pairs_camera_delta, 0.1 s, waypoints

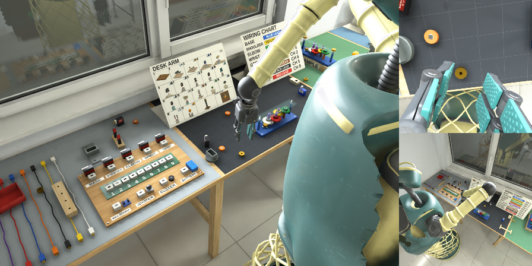R 186 4 1359, 0 75 67, 98 -14 15, 42. Base. Camera 1017, 0 -75 -66

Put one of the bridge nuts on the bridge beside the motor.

position x=-4 y=+49 z=+22 rotation rx=-0.3 ry=-3.7 rz=-3.3 | base forward=+0 left=+0 turn_left=+0.1
